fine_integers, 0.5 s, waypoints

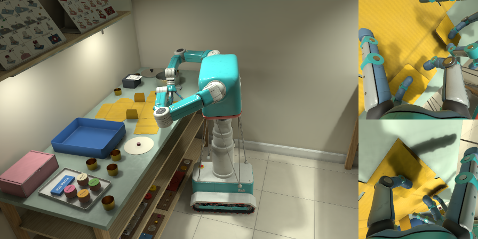R 365 -48 30, -2 48 -87, -2 87 48, 32, tips 0 -24 113, 96 0 109, 0 22 111, -96 0 109. L 378 45 30, 1 -49 -87, 2 -87 49, 34, tips 0 22 111, 95 0 109, 0 -25 113, -97 0 108. Base. Camera -28 1883 1084, 15 -84 -52, -99 -13 -8
36455,-4822,2994,363,-30287,-7831,3207,0,-2373,11270,9617,0,10857,0,2174,11110,-9602,0,10878,37771,4534,2954,26327,375,113,3357,0,2206,11108,9542,0,10932,0,-2491,11279,-9652,0,10804,0,0,0

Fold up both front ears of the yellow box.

36570,-4570,2575,346,-30292,-7698,3022,0,-2198,11111,9621,0,10887,0,2130,11128,-9626,0,10885,37749,4370,2523,26453,390,70,3000,0,2197,11108,9650,0,10826,0,-2197,11086,-9618,0,10755,-10,0,-3
